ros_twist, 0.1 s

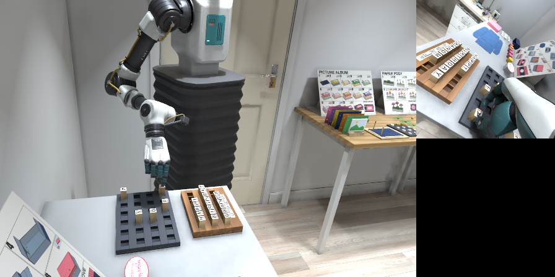R 301 -340 55, 5 -1 -100, 94 -33 5, 11, tips 15 28 125, 15 65 125, 6 43 75, -10 40 66, -22 39 60. Base. Camera 1031 -716 578, -73 55 -41, 57 82 7

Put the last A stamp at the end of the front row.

twist: {linear: {x: -0.005, y: -0.001, z: -0.011}, angular: {x: 0.00, y: 0.00, z: 0.00}}
gripper: {position: 0.011}
thumb: {thumb_x: 0.000, thumb_y: 0.000, thumb_z: 0.000}
index: {index_x: 0.000, index_y: 0.000, index_z: 0.000}
middle: {middle_x: 0.000, middle_y: 0.000, middle_z: 0.000}
ring: {ring_x: 0.000, ring_y: 0.000, ring_z: 0.000}
little: {little_x: 0.000, little_y: 0.000, little_z: 0.000}
cmd_vel: {linear: {x: 0.000, y: 0.000}, angular: {z: 0.00}}
